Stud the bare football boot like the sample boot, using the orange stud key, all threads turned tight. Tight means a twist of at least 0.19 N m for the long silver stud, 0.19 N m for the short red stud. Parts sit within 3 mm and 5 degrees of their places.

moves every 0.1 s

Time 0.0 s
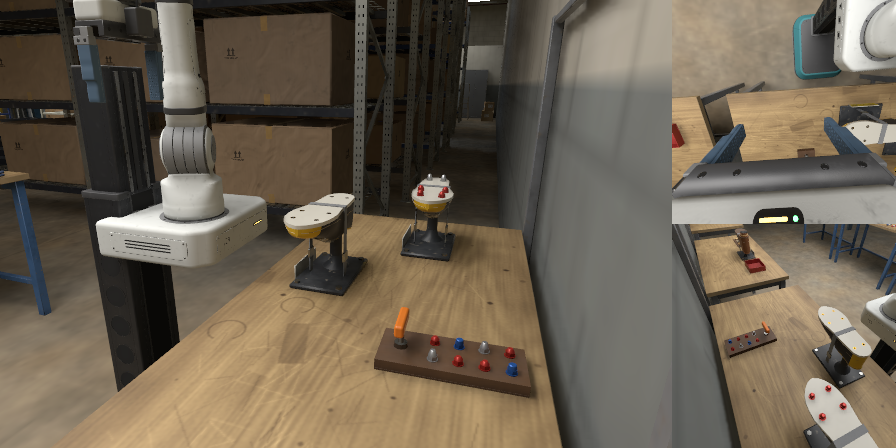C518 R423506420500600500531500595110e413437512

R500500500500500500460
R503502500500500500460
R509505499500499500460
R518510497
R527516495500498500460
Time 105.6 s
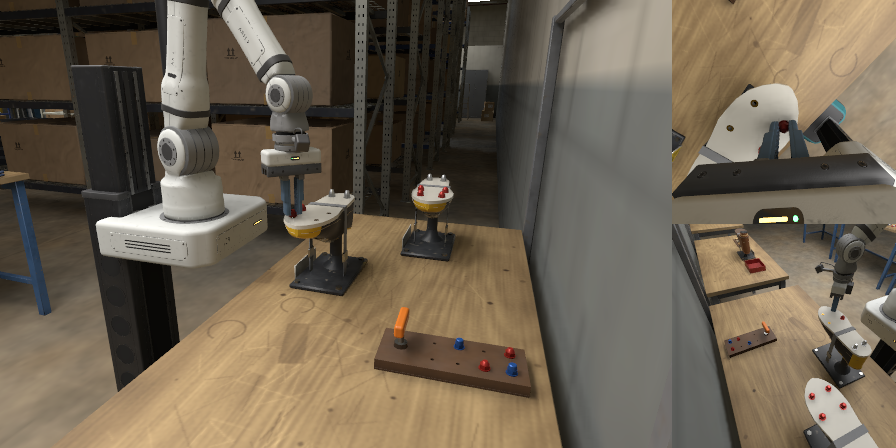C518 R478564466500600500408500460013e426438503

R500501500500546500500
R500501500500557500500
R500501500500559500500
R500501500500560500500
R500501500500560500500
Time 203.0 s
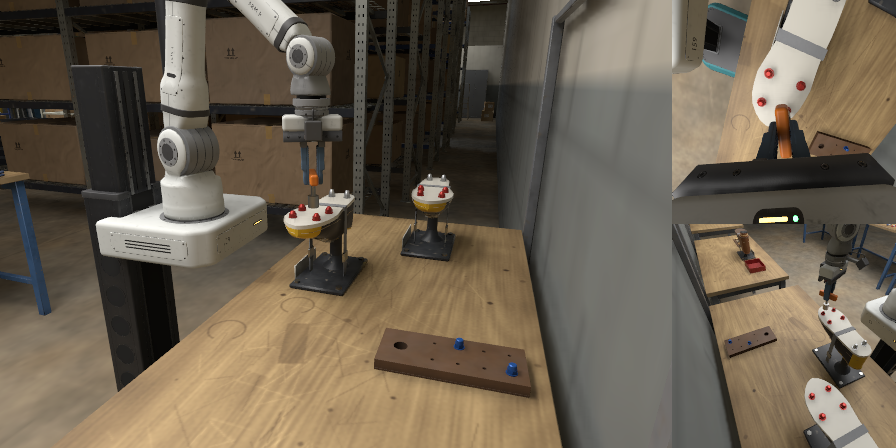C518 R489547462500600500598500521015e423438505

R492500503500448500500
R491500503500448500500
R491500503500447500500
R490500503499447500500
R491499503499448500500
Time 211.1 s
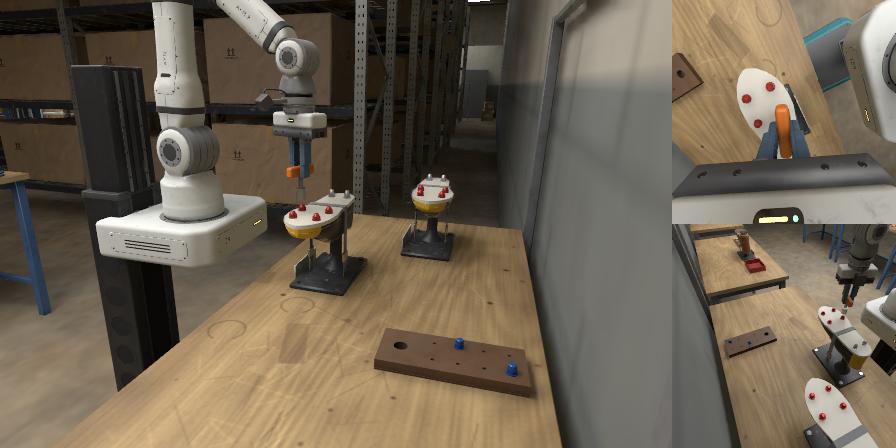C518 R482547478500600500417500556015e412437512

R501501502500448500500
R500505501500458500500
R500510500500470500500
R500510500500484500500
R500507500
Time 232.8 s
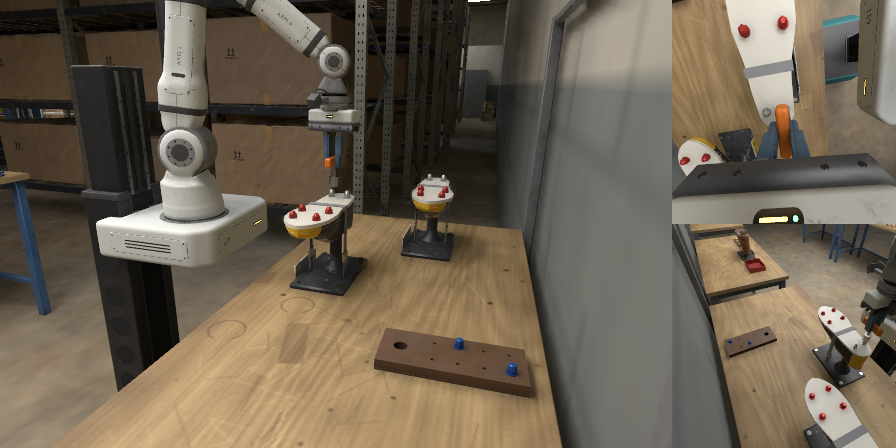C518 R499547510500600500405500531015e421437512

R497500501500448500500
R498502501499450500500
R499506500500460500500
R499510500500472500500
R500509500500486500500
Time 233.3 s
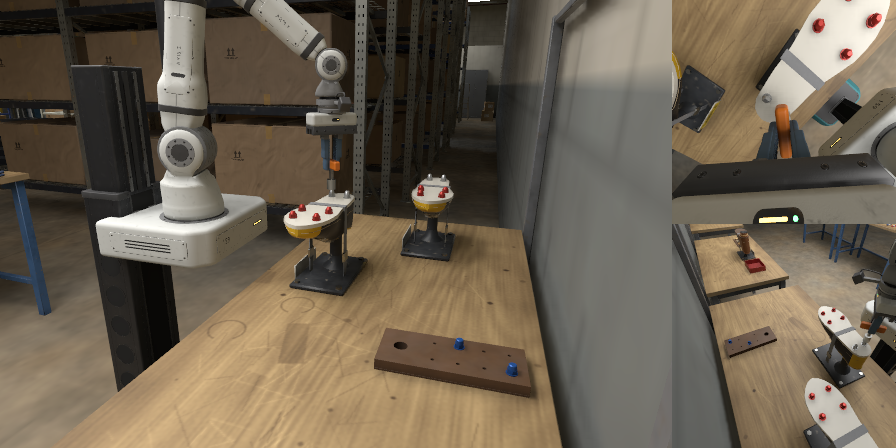C518 R498550510499600500411500455015e422437512

R501507500
R500505500
R500505500500500500500
R500504500
R499503500
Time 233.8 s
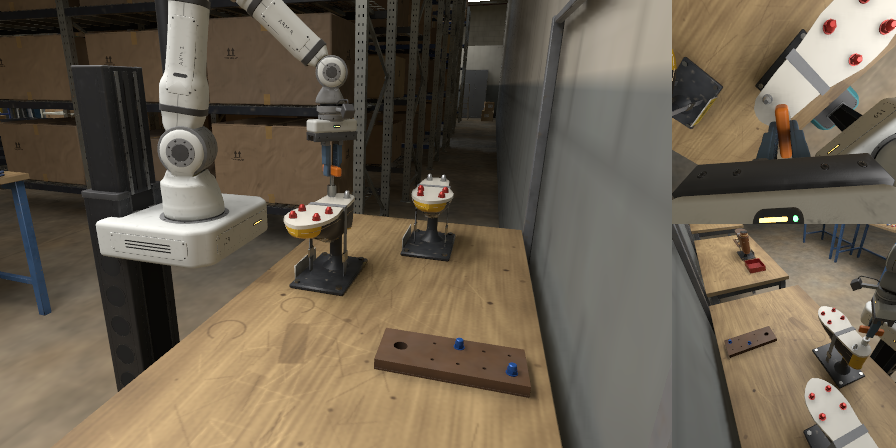C518 R498553510500600500413500452015e424438512

hold
hold
R500500500500522500500
R500500500500544501500
R499499500500552501500
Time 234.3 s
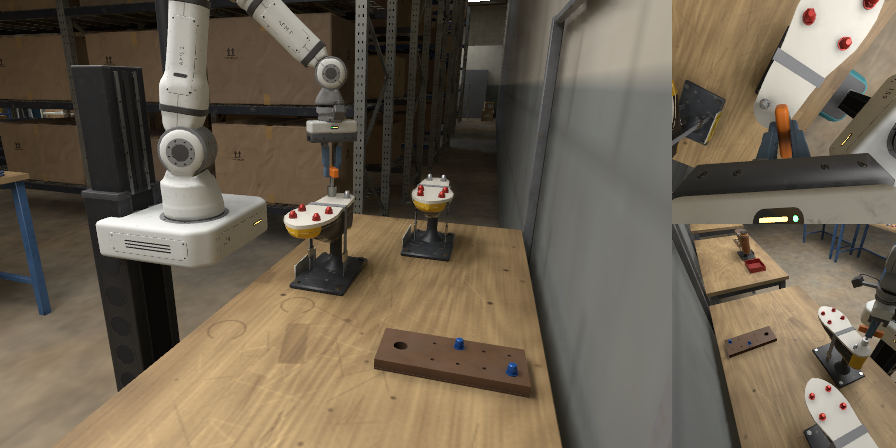C518 R498553510500600500404500472015e425438512

R499499500500553500500
R499499500500553500500
R500500500501553500500
R500500500501553501500
R500500500500554501500
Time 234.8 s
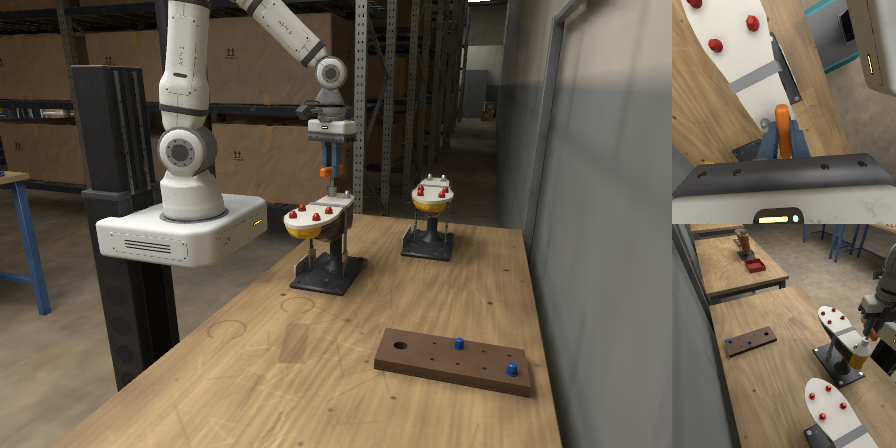C518 R498553510500600500429500571015e425438512

R500500500500554500500
R499500500500553500500
R500500500500553500500
R500499500500553500500
R500499500500553500500
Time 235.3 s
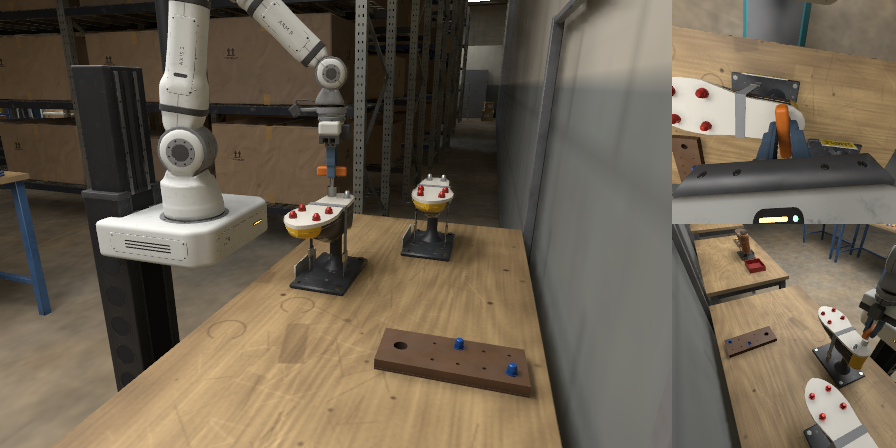C518 R498553510500600500520500598015e425438512

R500500500501553500500
R500500500501554500500
R500499500500554500500
R500500500500553500500
R500500500500550500500
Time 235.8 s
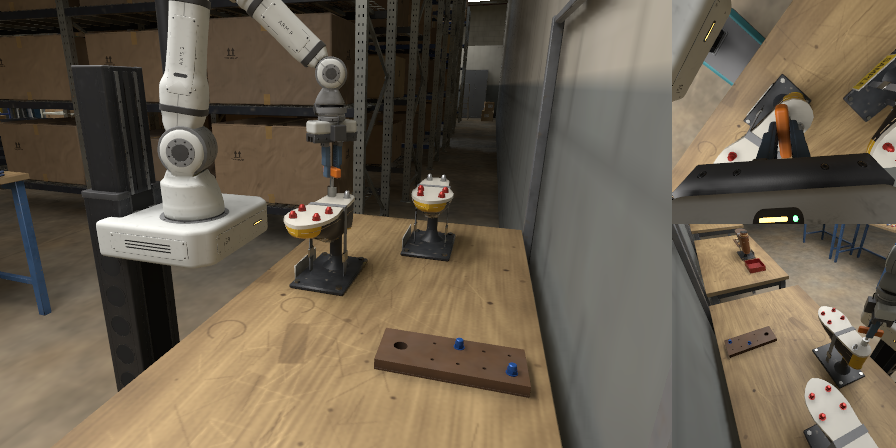C518 R498553510500600500593500537015e425438512

R500500500500540500500
R500500500500528500500
R500499500500521500500
R500499500500519500500
R500499500500517500500
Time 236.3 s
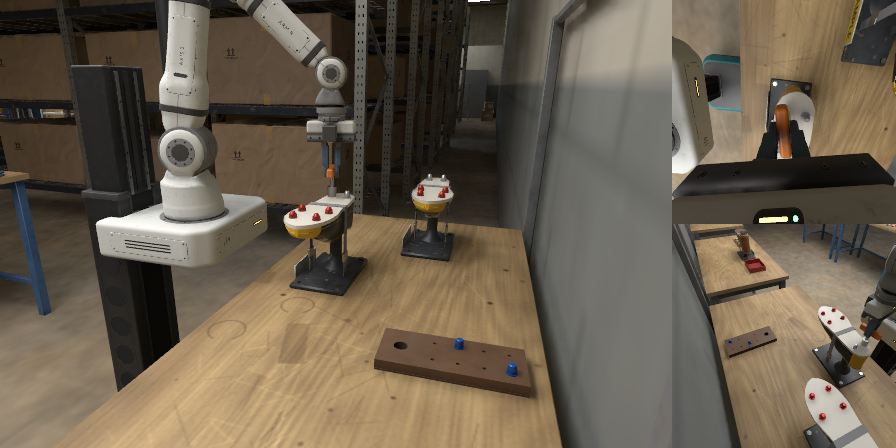C518 R498553510500600500599500484015e425438512

R500500500500515500500
R500500500500514500500
R500499500500514500500
R499499500500514500500
R499499500500514499500
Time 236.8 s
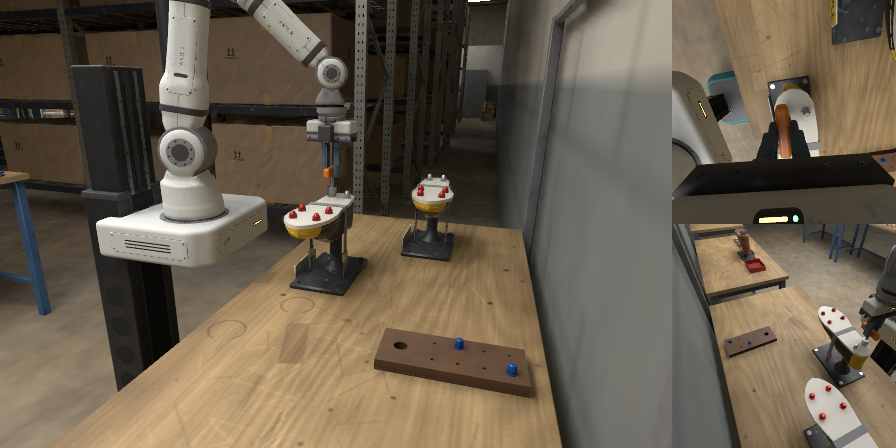C518 R498553510500600500591500459015e425438512

R499499500500511500500
R500499500500507500500
R499499500500498500500
hold
hold
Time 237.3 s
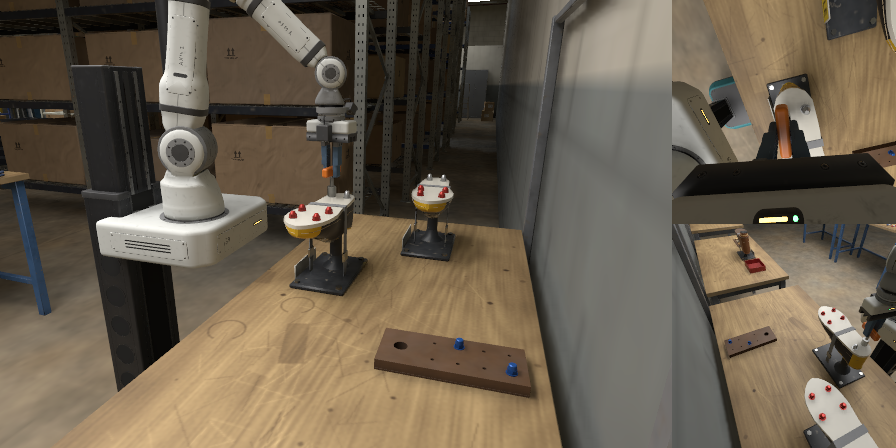C518 R498553510501600500588499453015e424438512

R500500500
hold
R500498500500499500500
R500492500500497500500
R499486500500497500500
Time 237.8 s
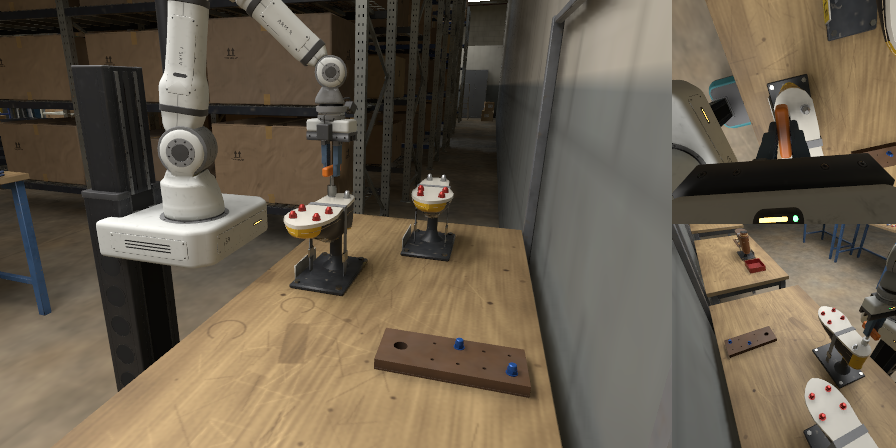C518 R498552510500600500589500455015e423437512

R499481500
R502479494500499500500
R506482481
R511488465
R515495452500499500500
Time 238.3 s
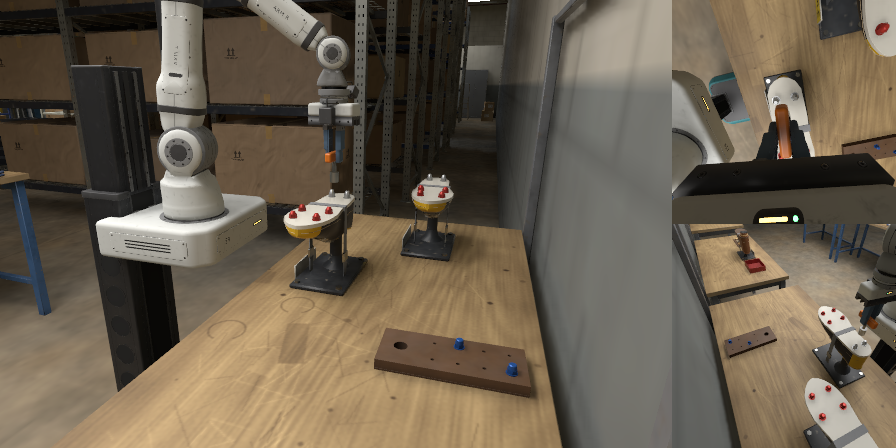C518 R500543503501600500590500456015e420437511

R516501445
R517503442499498500500
R517504441499498500500
R517505441499498500500
R517508442499497500500
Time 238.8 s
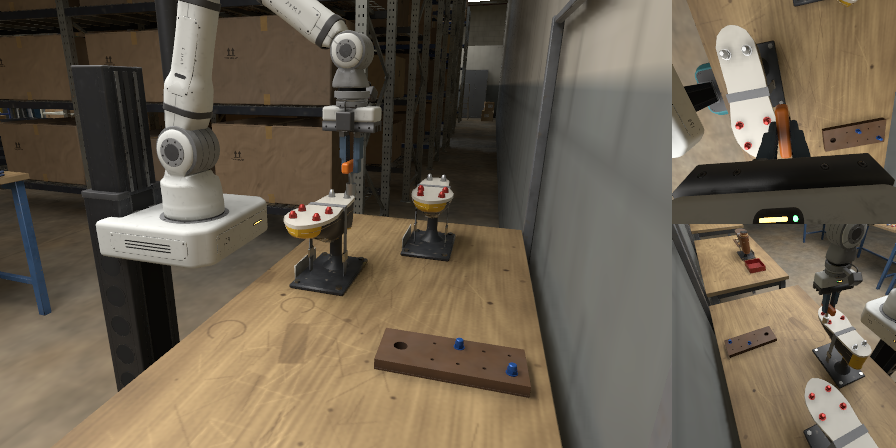C518 R509544476500600501591500459015e435440503

R517513443499497500500
R516521445499497500500
R515528448499497500500
R515533451499497500500
R514536453499497500500
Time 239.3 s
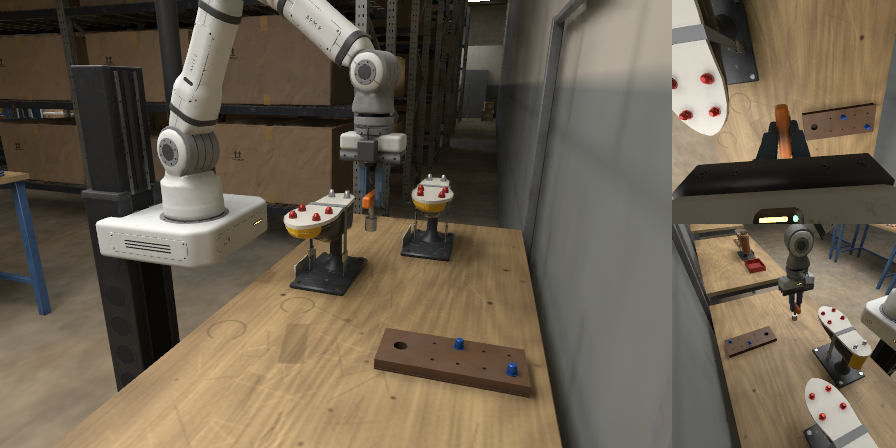C518 R518556444500600501593500464015e452448487

R514539455499497500500
R513540456499497500500
R513540456
R513541457500498500500
R512541461500498500500
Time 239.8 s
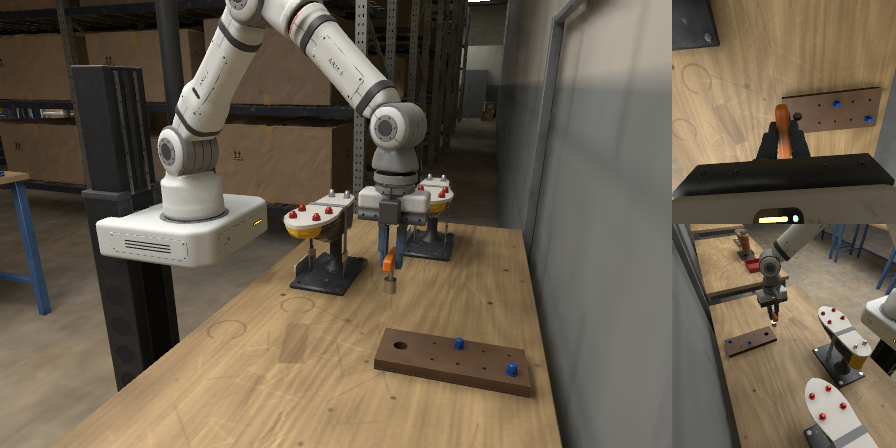C518 R525577420499600501595501469015e467464468

R510539470499498499500
R507533481499498499500
R503524491
R501515496
hold
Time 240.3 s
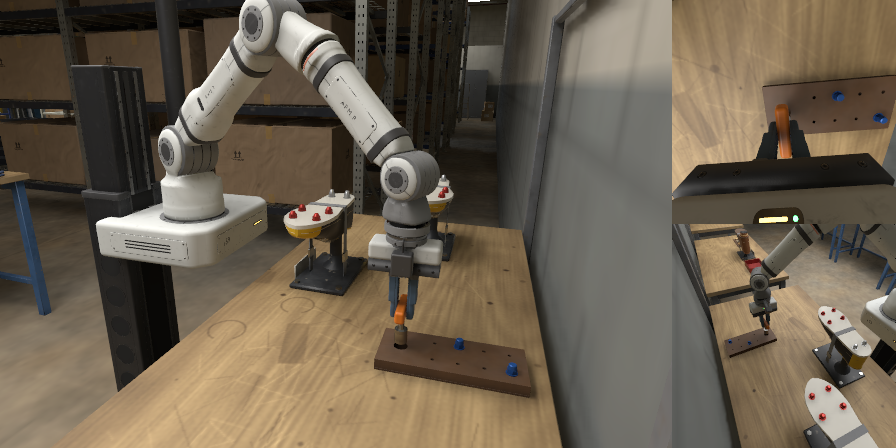C518 R528592411500600500596500471015e473476459

hold
hold
hold
R501501500
R501502500
R501503501
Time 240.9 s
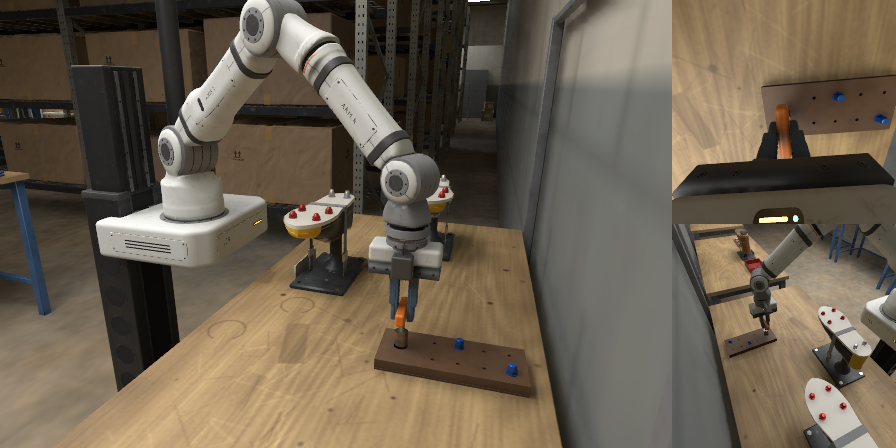C518 R528593411500600500596500471015e473477459

R500504501
R499505500
R499506500
R500505500
R500505500
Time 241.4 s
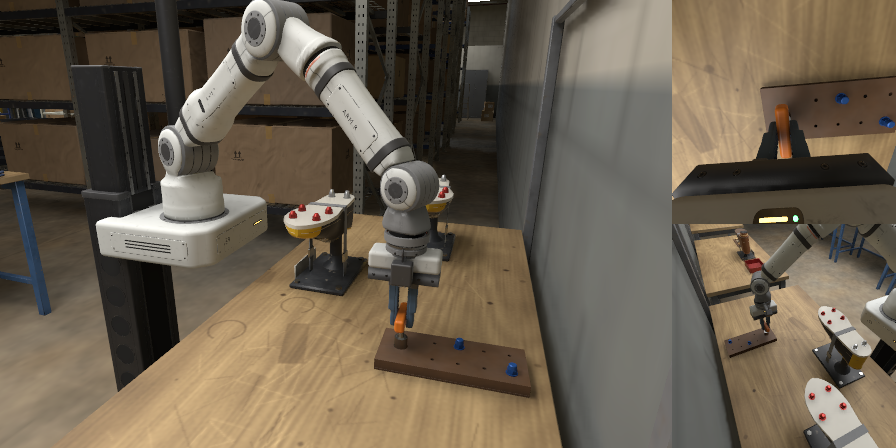C518 R528596411500600500596500471015e474478459

R500505500
R500505500
R500504500
hold
hold
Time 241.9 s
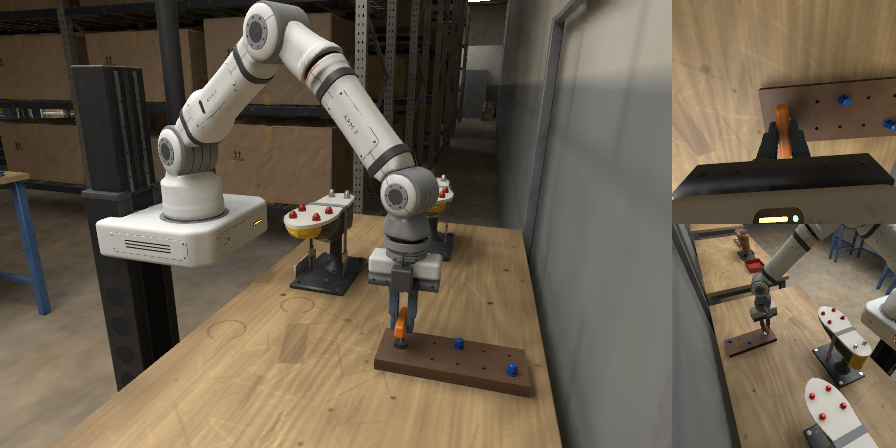C518 R528598411500600500596500471015e475479458

R500501500500501500525
hold
R500501500500500500500
hold
hold
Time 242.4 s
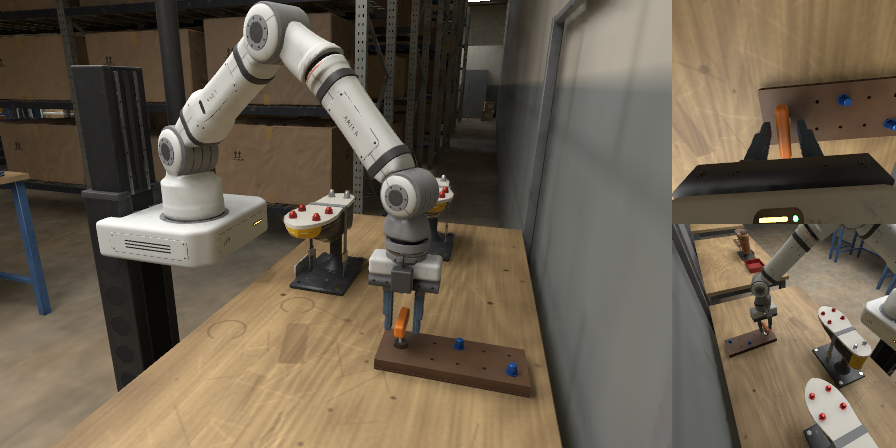C518 R528598411500600500596500470036e475480458

hold
R500497500
R500491500
R499484500
R499477500
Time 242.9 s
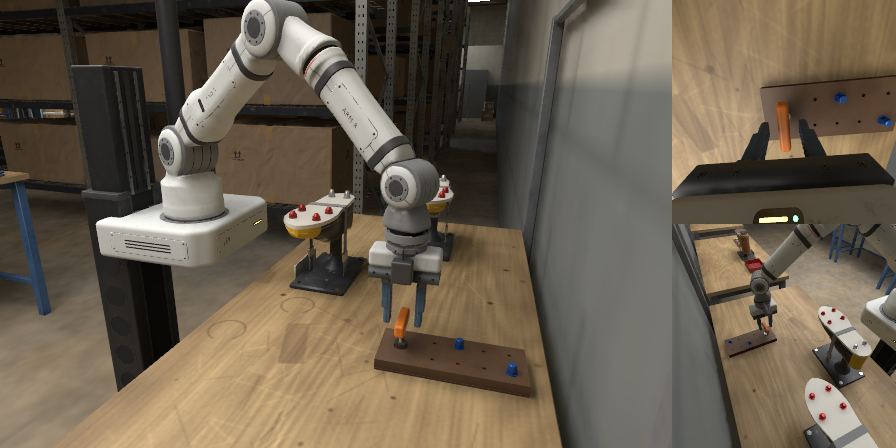C518 R528594411500600500596500470040e474478459

R499471501500500500540
R498466502500500500540
R494464506500500500540
R488463511500500500540
R483466515500500500540
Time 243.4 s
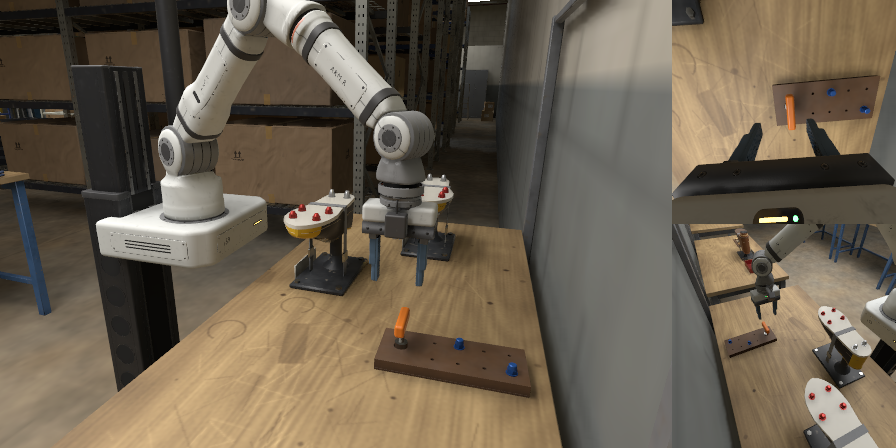C518 R525577413500600500596500470062e467467465

R480473517501500500540
R481482516501500500540
R486490513
R491495508
R496498504
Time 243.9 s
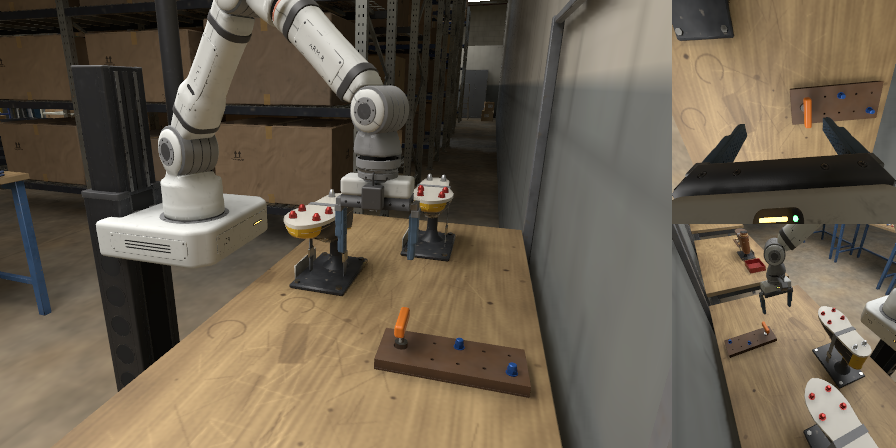C518 R517568420500600500596500470107e459458472

hold
R500500500
hold
hold
hold
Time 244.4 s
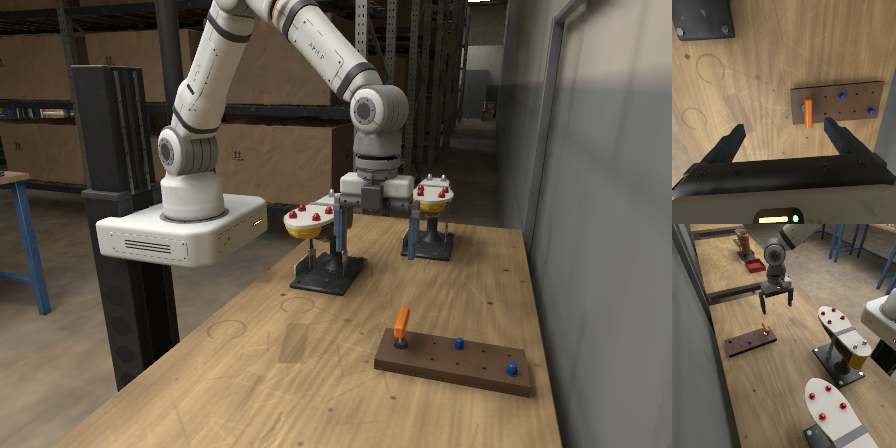C518 R517568421500600501596500470110e459458472

hold
hold
hold
hold
hold
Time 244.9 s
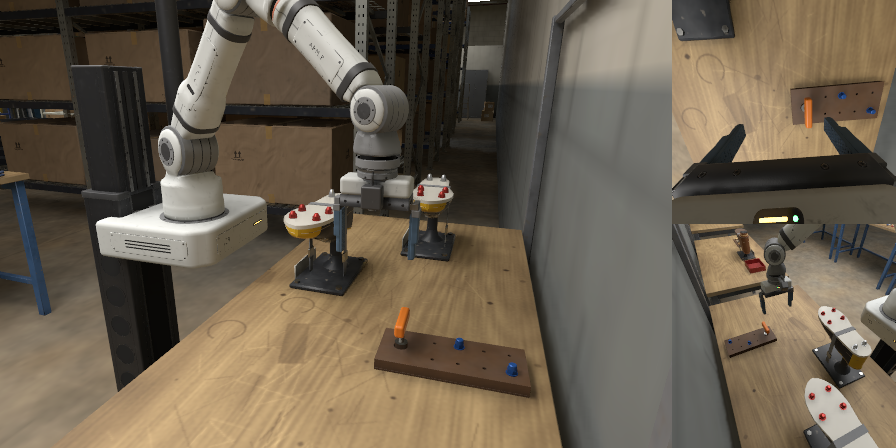C518 R517568421500600501596500470110e459458472

done
